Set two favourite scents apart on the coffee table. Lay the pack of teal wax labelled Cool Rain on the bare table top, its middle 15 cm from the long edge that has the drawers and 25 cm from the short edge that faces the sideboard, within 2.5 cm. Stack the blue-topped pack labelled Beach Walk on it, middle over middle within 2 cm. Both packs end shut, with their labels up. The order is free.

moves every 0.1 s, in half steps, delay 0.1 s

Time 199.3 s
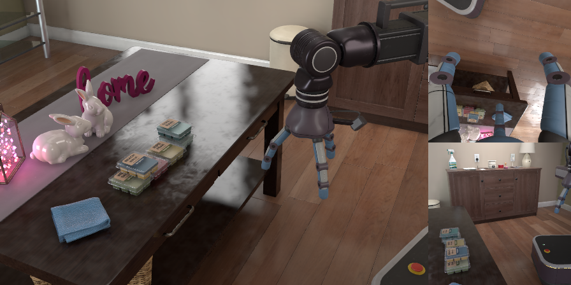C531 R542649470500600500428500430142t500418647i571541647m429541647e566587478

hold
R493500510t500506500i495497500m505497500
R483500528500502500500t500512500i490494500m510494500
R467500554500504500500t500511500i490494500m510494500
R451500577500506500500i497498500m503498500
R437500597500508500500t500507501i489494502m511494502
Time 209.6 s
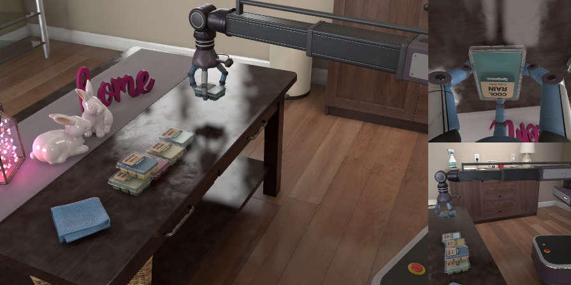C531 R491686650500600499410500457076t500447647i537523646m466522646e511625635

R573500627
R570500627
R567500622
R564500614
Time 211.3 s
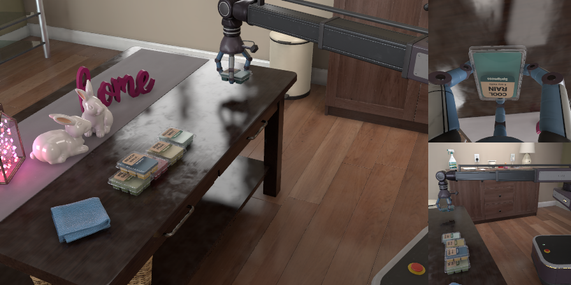C531 R511693685500600500410500457076t500447647i537523646m466522646e528632667

R500562500e501560499
R500548500e501548499
hold
hold
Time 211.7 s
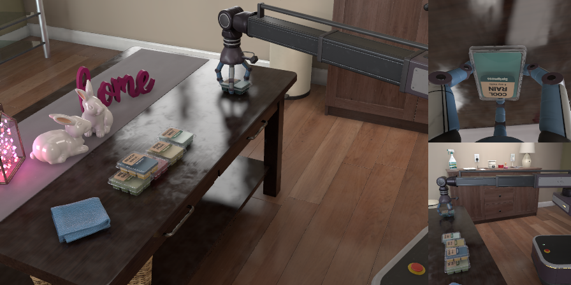C531 R511702685500600500410500457076t500447647i537523646m466522646e528640667

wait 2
R500500500500500500500t500504500i493495499m505498499
Rt500501500i499500500m501500500
Rt500499500i501500500m499500500
Rt500498500i501501500m499501500
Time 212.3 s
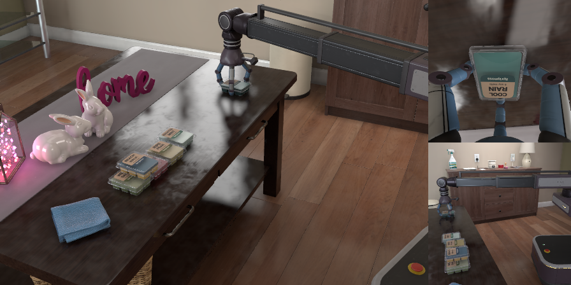C531 R511702685500600500410500457077t500447647i538524647m465522646e528640667

Rt500498500i501500500m498501500
Rt500498500i502501500m498501500
Rt500493500i510505500m490505500
Rt500488500i518509499m482509500
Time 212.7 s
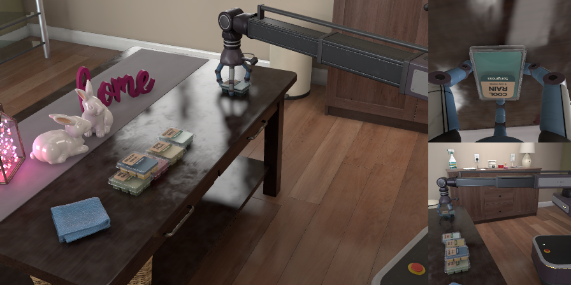C531 R511702685500600500410500457085t500443647i542526647m462524646e528640667

Rt500490499i515507499
Rt500496500i507503500m489505500
Rt500502500i501500500
Rm498500500
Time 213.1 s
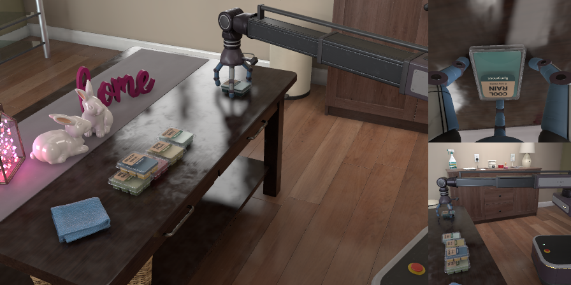C531 R511702685500600500410500457110t500437647i555532646m445532647e528640667

Rt500503500
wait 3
R500496500
R500486500e500486500
R500468500e500468500
R500448500e500454500
R500432500e500444500
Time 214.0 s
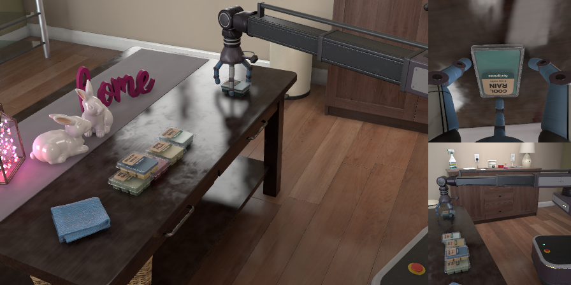C531 R511698685500600500410500457110t500437647i555532646m445532647e528636667

R500426500e500440500
R500428500e500440500
R500430500e500440500
R500440500e500440500
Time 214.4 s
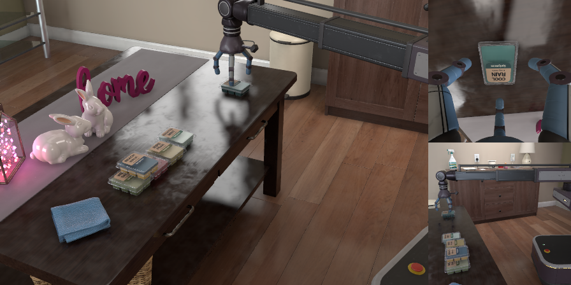C531 R511688685500600500410500457110t500437647i555532646m445532647e528626667

R500456500e500456500
hold
hold
hold
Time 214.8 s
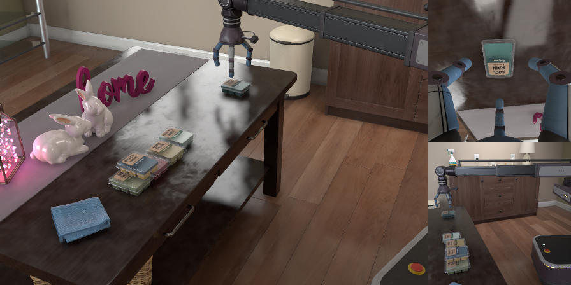C531 R511682685500600500410500457110t500437647i555532646m445532647e528621667

R491500481t500498500i501500500m499501500
R479500458t500495500i504502500m496502500
R463500428
R452500407500498500500t500497500
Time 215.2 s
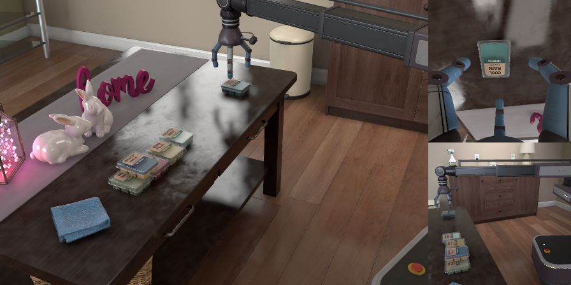C531 R508682680500600500410500457117t500433647i558533647m443533647e526621662

R443500388
R436500375
R434500368500498500500
R433500367
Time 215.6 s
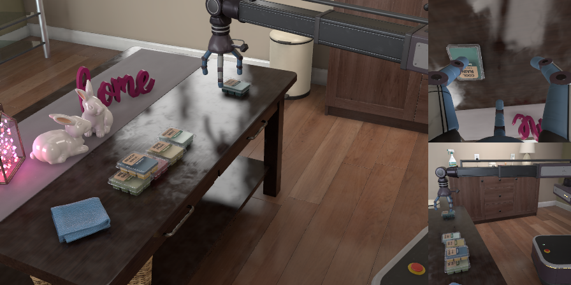C531 R499682661500600500410500456119t500432647i559534647m442533647e518621645

R433500367
R433500367500498500500
R433500367
R433500367
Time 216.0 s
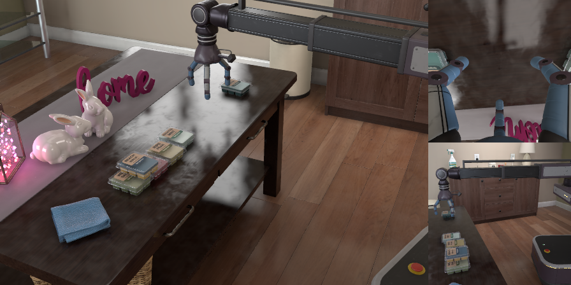C531 R488682639500600500411501455119t500432647i559534647m442533647e508621625

R433500367499498501500
R433500367
R433500367499498501500
R433500367500498500500
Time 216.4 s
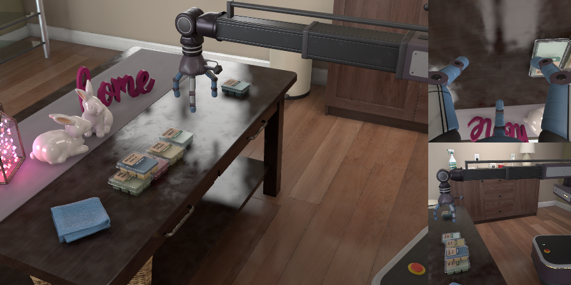C531 R477682617500600500411500454119t500432647i559534647m442533647e499621606

R433500367
R433500367500496500500
R433500367
R433500367
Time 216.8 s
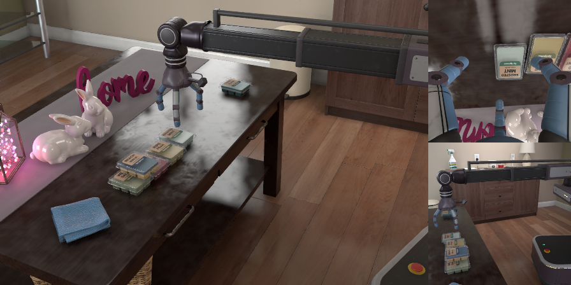C531 R466682596500600501412500453119t500432647i559534647m442533647e489621586

R433500367
R433500367
R433500367500498500500
R433500367
